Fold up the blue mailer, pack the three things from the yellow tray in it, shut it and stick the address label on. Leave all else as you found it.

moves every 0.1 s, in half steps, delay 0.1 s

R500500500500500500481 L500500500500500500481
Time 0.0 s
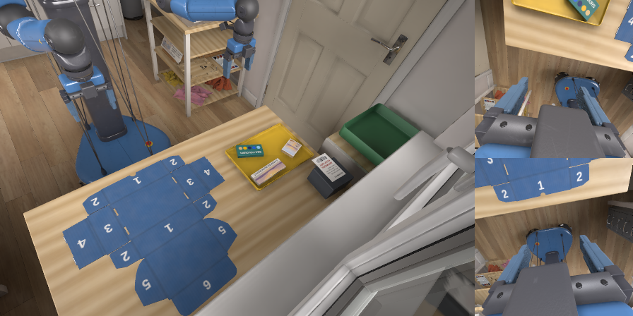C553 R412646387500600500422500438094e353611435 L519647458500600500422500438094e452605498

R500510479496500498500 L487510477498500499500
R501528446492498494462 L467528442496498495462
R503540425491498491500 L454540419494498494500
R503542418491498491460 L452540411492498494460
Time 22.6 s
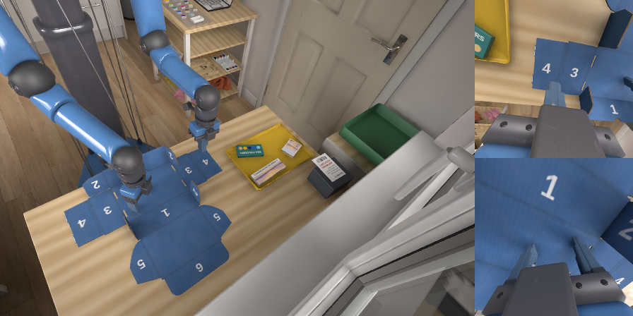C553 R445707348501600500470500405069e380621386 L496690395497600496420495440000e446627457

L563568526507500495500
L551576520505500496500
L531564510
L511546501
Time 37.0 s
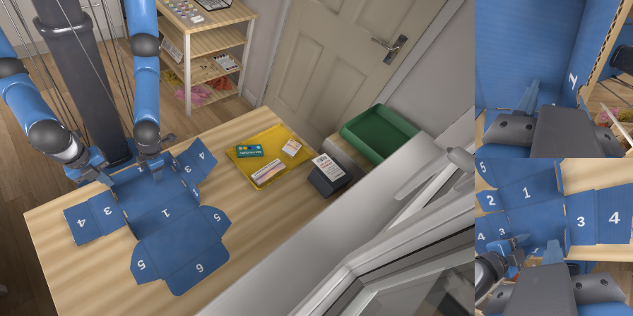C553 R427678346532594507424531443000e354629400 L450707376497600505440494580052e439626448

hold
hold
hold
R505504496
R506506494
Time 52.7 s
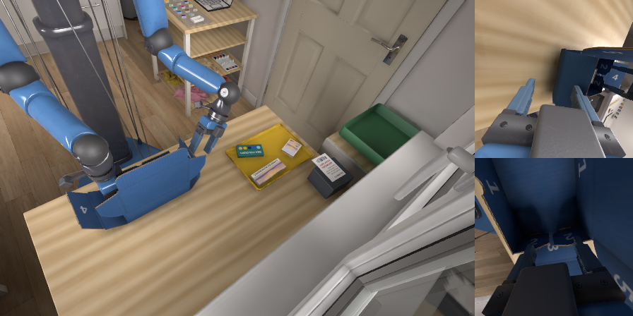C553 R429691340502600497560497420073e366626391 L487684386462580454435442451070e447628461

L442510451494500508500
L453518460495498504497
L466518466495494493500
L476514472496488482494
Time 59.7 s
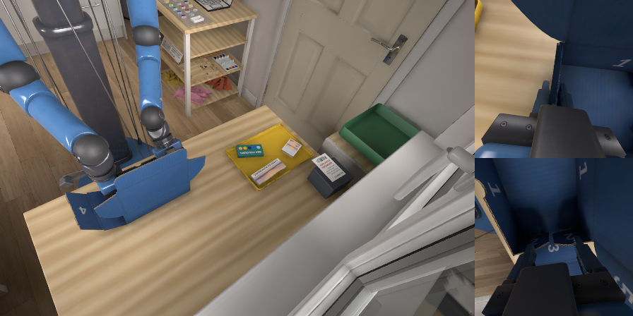C553 R429691340502600497560497420073e366626391 L476703371543579456419512443019e435629470

hold
L509522500498496487510
L509512500
L510508498
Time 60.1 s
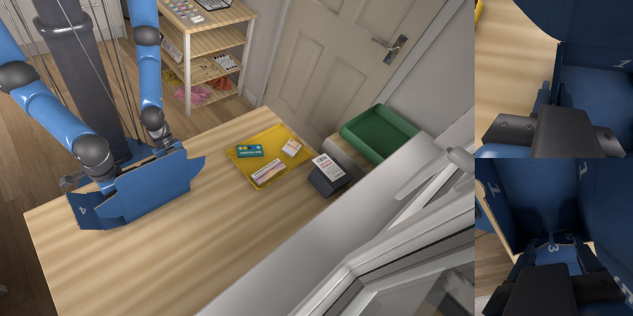C553 R429691340502600497560497420073e366626391 L476703372543579456420512442018e435629470

R496512498504500502497 L509504496
R490482497504508500500 L507502495497500489490
R486452497507516499500 L508502493497500494471
R484446492509526496500
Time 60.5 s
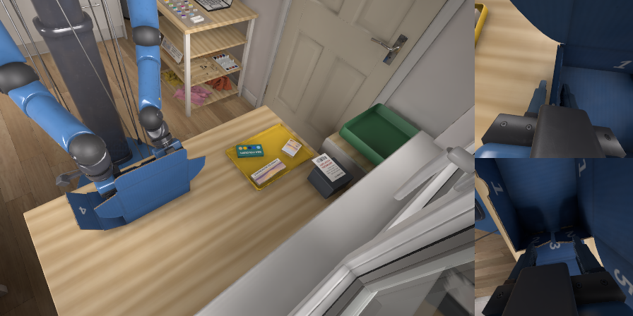C553 R427687340502600500557499418070e365627391 L476702371546577456420515442029e435629470

R477462492512532495500
R474472493514534496500
R475476491514536496500
R474478489512536495500
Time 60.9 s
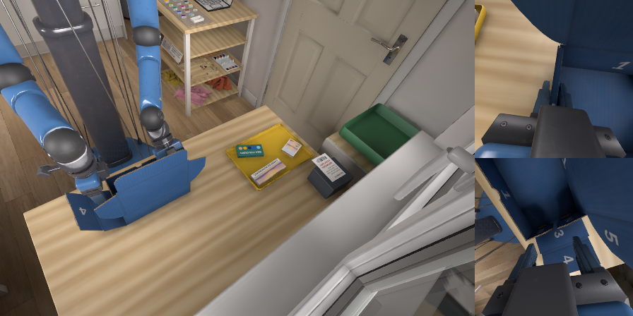C553 R422678339507600507535505406070e363627391 L476702371545577455420513442017e435629470

R474482489512534495500
R475484487512534495500
R476488485514536496500
R478490486514534496500
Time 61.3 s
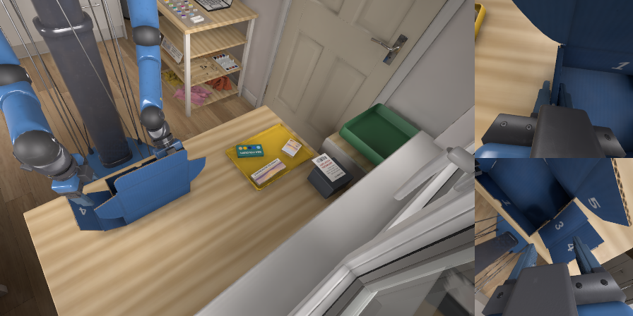C553 R417674336514598514509513401070e360627391 L476702371545577454420512442017e435629471

R477492483512534495500
R475494482511536497500
R475496482512536495500
R476498481512534495500
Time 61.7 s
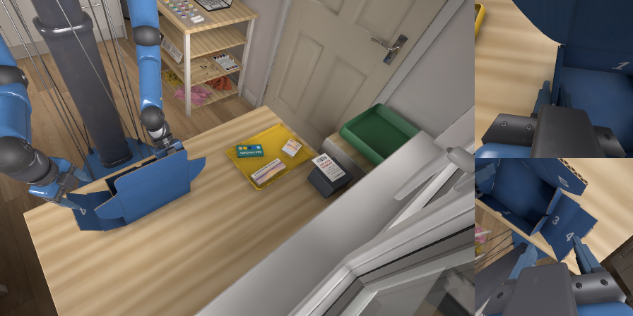C553 R411672333522596518482522404070e358627390 L476702371545577454420512442017e435629471

R475502478512534495500
R475506475512534495500
R473514474512536495500
R469526468512536495500
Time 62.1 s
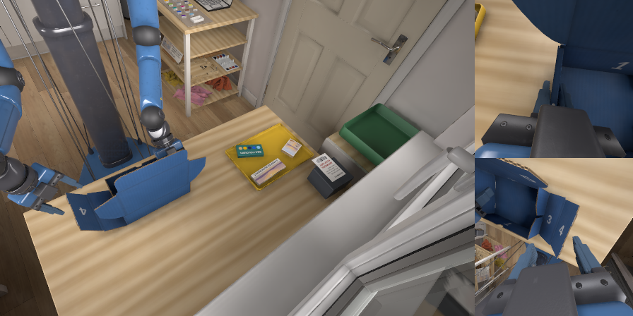C553 R406673328531593520459532415070e356627389 L476702371545577454420512442017e435629471

R465536463512534495500
R464540461512534495500
R464544461511536497500
R464544461511536497500 L504506502
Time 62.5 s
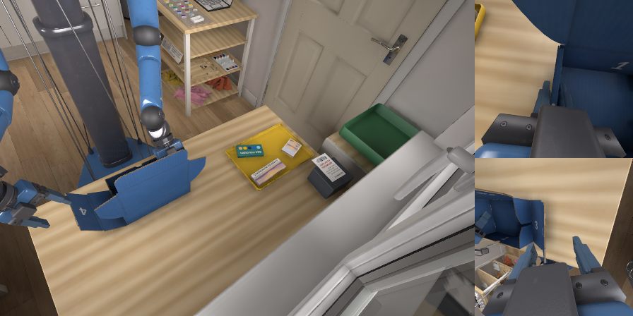C553 R398681320540590519439542432070e354627386 L476702371545577454420512442017e435629471

R465542463511532497500
R478526477506520497500
R493508492
hold
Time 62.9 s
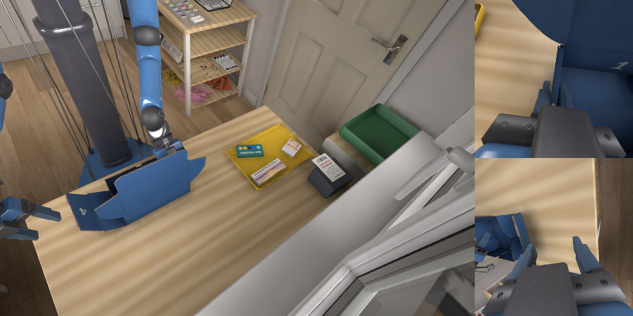C553 R392688314546587516429547448070e353626382 L476702371545577454420512442017e435629471

hold
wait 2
R500500500
hold
R500500500
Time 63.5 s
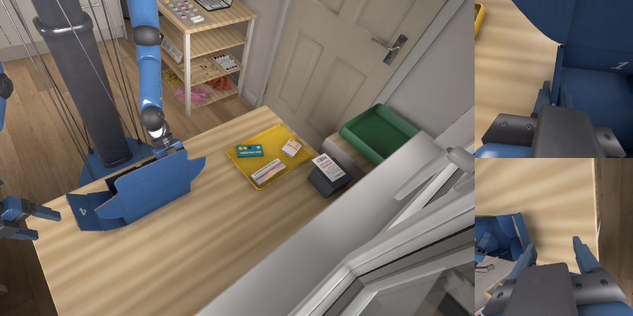C553 R392687314546587516429547448070e353626382 L476702371545577454420512442017e435629471

hold
R500500500
L505506503505498491504
L504508502
L504510500505498491510
L504512500504498493506
L503514499
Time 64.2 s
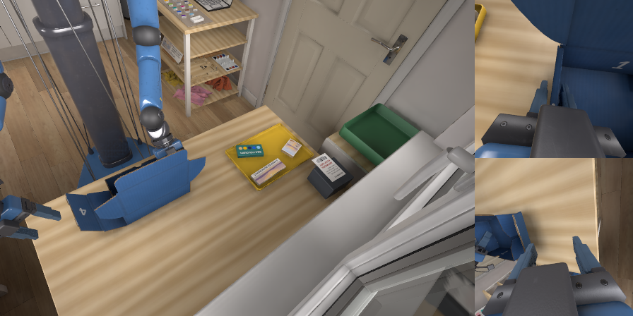C553 R392687314546587516429547448070e353626383 L476702371546577455420513442027e435629470

L503520499
L503524499
L503528499498498495500
L503532499
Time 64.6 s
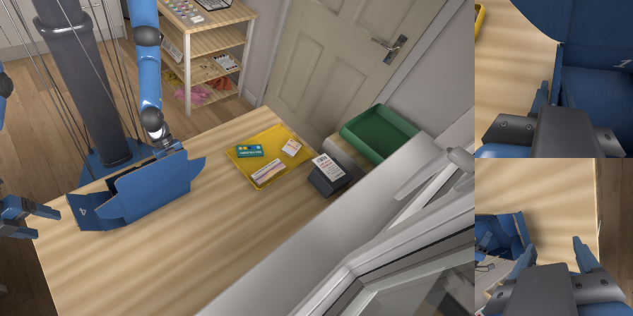C553 R392687314546587516429547447070e353626383 L476703371545577456419514443023e435629469

hold
hold
hold
hold
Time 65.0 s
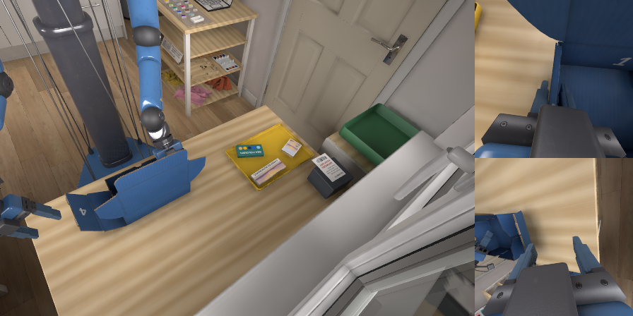C553 R392687315546587516429547447070e353626383 L476703371544578456418514444023e435629469

R516538504 L507518499496492491492
R534566513503500499500 L505508498
R547528527504500497500 L505508498494494490500
R552472534504500493500
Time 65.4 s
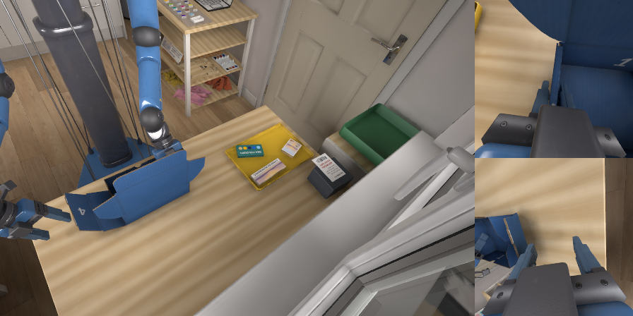C553 R397695317546587517429548448070e353626382 L475703370544578456419514443019e435629469

R554452544507500490500
R556452548508500489500
R562464546508500489500 L506510501497496494495
R568478547508500489500
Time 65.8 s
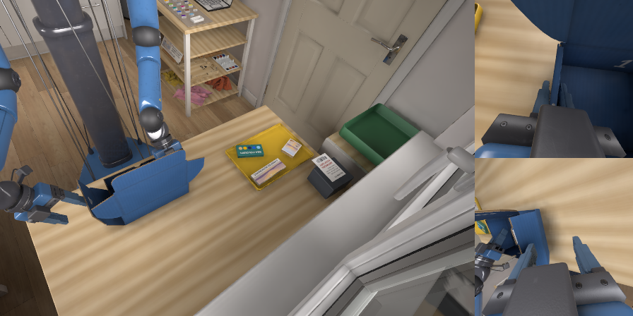C553 R409685327552583521433555451069e354627389 L475703370544578456419514443018e435629469

R570492548508500489500 L508510502497496492500
R570502548508500489500
R560512541506500492500
R548518532502500496497
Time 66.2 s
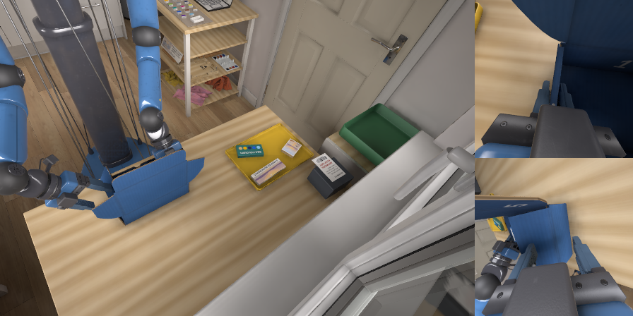C553 R424684338559577525437563454069e354628393 L476703370544578456419513443018e435629469

R538518522489506499500
R529514513479512500495
R521514507473514504500
R518518500467514507500
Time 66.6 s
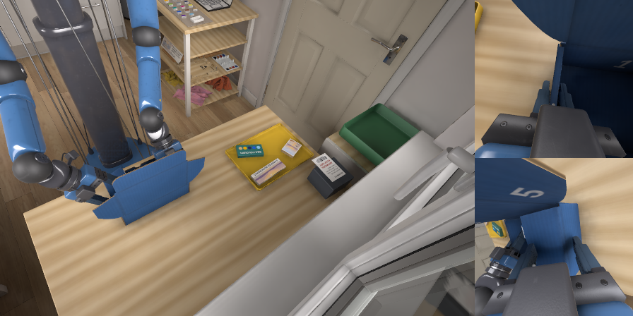C553 R432688342560580511434557451064e352629401 L476703370545578456419513442018e435629469

R514520496466514509500
R514524496467512507496
R512526495466510509500
R512526495468508510492 L504510500
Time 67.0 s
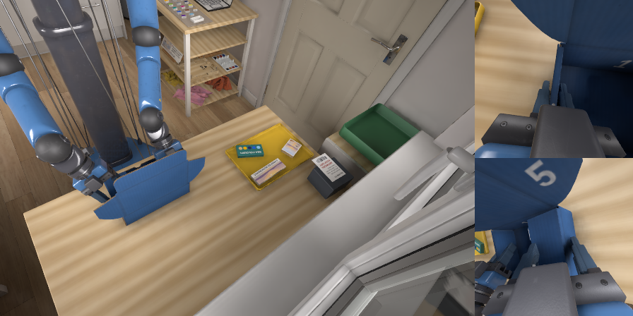C553 R433691341553583483425537445061e347629407 L476703370545578456420514442018e435629469

R510526494468506510500
R510526494469506508490
R509524491469504508500
R508524493469502508490
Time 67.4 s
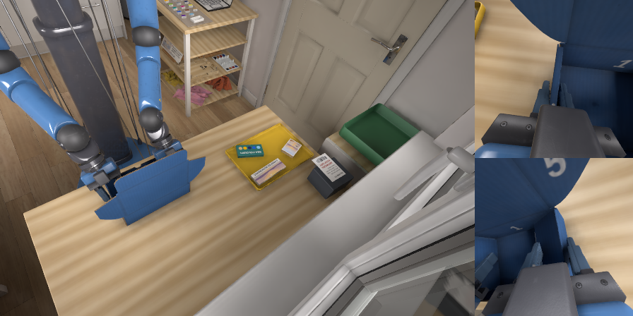C553 R433694340545580461420517442048e345629408 L476703370545578456420514441018e435629469

R504522493474500516500
R501524494482500522493
R497526492483500523500
R496528491484500521490
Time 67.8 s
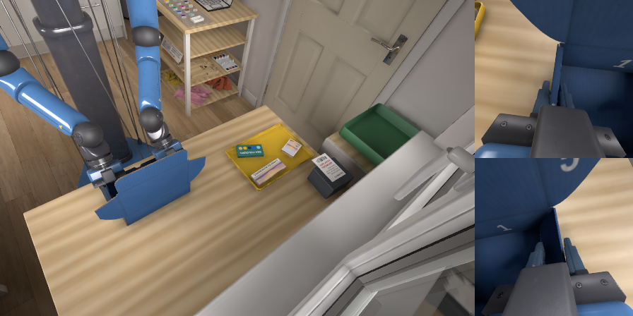C553 R432697338534576445420494441038e345629407 L476703371546578456420514441018e435629469

R496520491491502513490
R497516492497502505490
R497516492501502503490
R496516491501504503490
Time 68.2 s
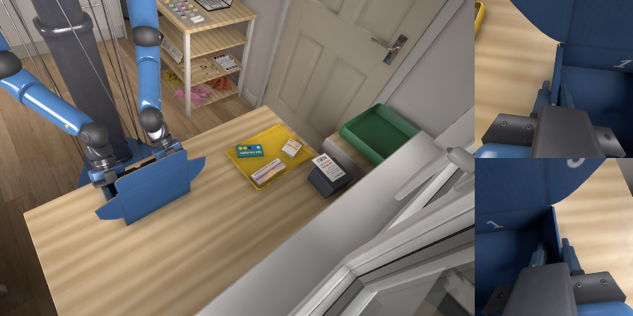C553 R431699337530575442421485440030e347629406 L476703371546578457420514441018e435629469

R496514491499504502490
R496512491499502502490
R495510493498502504490
R495510493498504504490
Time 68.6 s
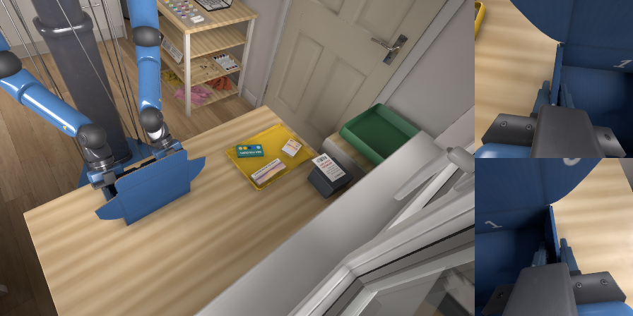C553 R430699337531576443421486440024e346629406 L476703371546578457420514441018e435629469

R497510494498504504490
R497510494497504505490
hold
hold
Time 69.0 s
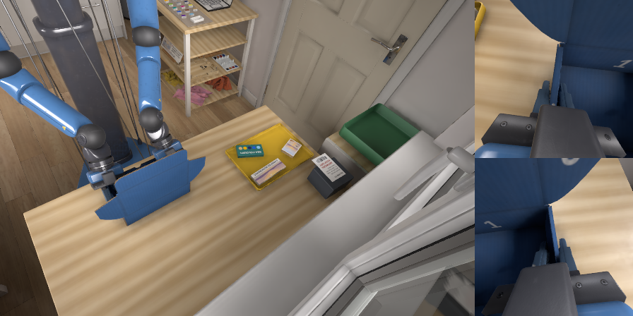C553 R430699337531576443421487440022e346629406 L476703371546578456420514441018e435629469

hold
hold
R498510495498504504490
hold
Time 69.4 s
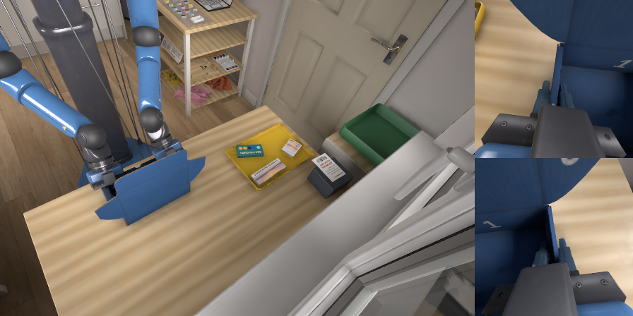C553 R430699336530576443421486440020e346629406 L476703371546578456420514441018e435629469

hold
hold
hold
hold
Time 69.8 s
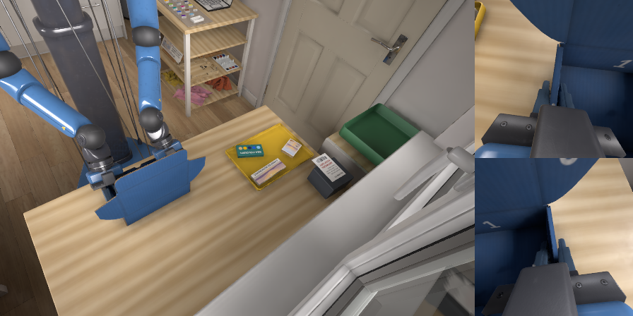C553 R430699336531576443421487440019e346629406 L476703371546578456420514441018e435629469

hold
hold
hold
R500508496496504503490
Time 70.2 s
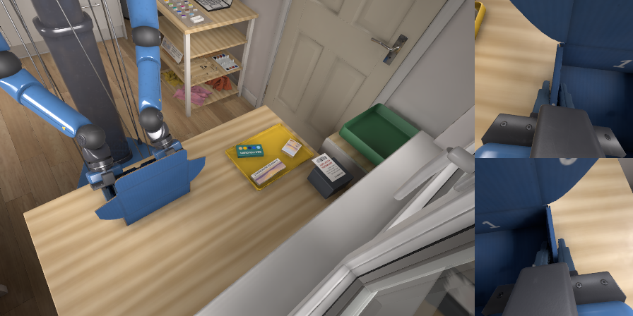C553 R430699336530576443421486440018e346629406 L476703371546578456420514441018e435629469

hold
hold
hold
R502510496495504504492
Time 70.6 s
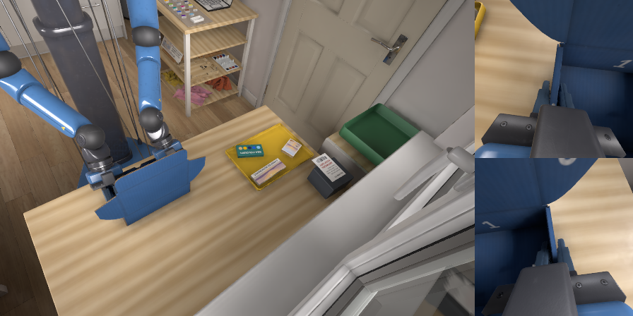C553 R430699336531576443421487440016e346629407 L476703371546578456420514441018e435629469

R502510496495504504492
R502510496495504504492
hold
hold
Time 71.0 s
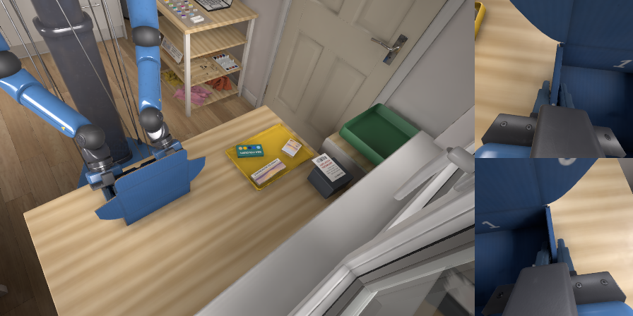C553 R430699336531576443421487440016e346629407 L476703371546578456420514441018e435629469

R502516496497502505500
R500522496
R500528496
R500532496
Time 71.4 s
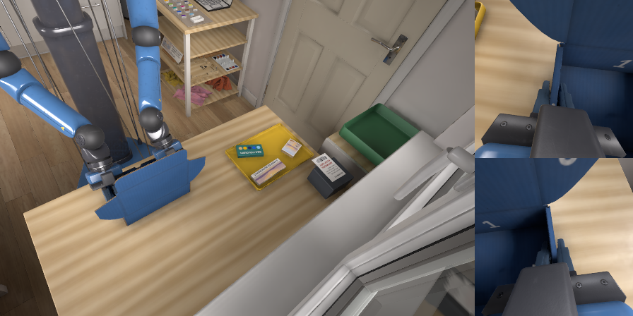C553 R430699336531576443422487439016e346629406 L476703371546578456420514441018e435629469

R500534496
hold
R499532497499504506500
hold
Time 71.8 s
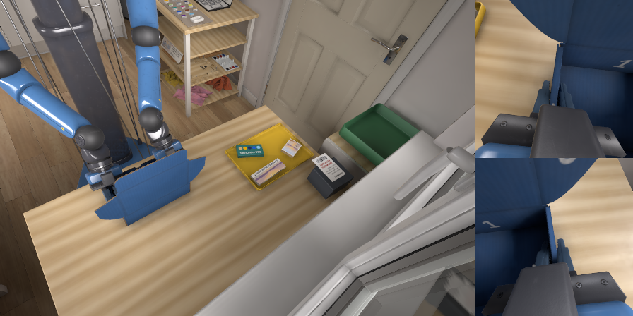C553 R430700336532575442421487439016e346629406 L476703371546578456420514441018e435629469

R499530497498504508510
R499518497
R497510496498504508503
R501504494
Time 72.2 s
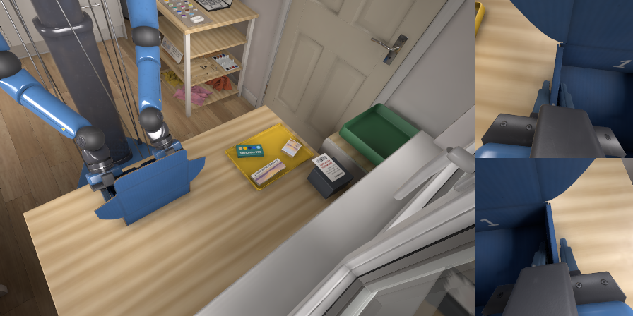C553 R430701336531576443421487440026e346629407 L476703370545578456420514442018e435629469

R499508493498502504492
R498510495
R498512495
hold
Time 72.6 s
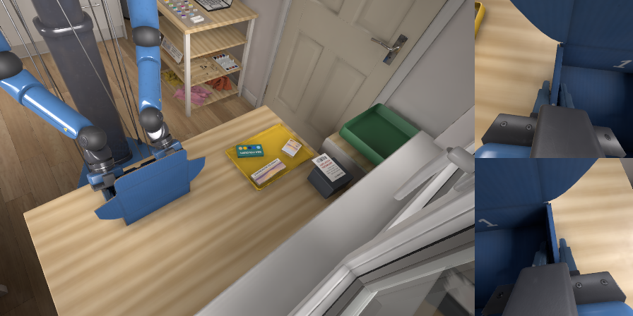C553 R430701336530576442421485440021e347629406 L476703370545578456420514442018e435629469

R498512495497502501490
R498512495497502501490
R500512496499500502491
R500512496496502503491
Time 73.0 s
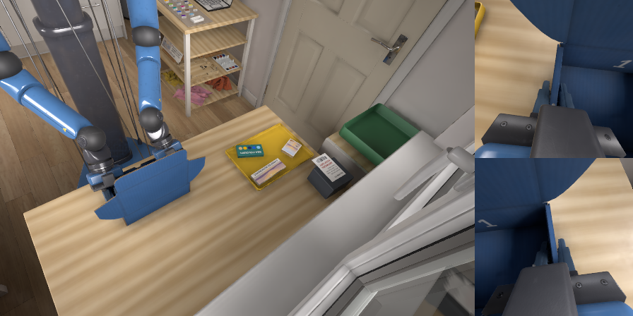C553 R429701336530576443421486440018e347629406 L476703370545578456420514442018e435629469

R500512496496502503491
hold
hold
R498512495494502508504
